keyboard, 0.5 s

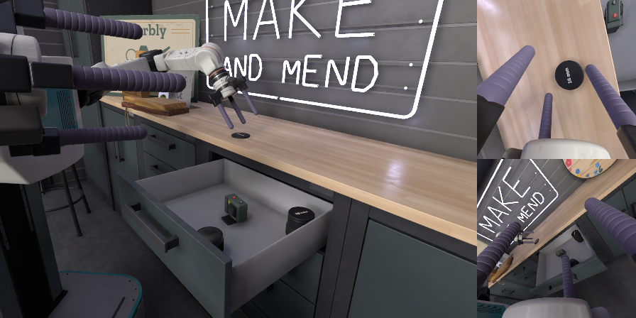R -100 27 312, 78 7 62, 63 -9 -78, 116. L 23 197 965, 51 82 -26, -76 29 -59, 94. Camera 469, 1 34 94, 100 -3 0

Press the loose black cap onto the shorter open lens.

L> d8 f34 s7
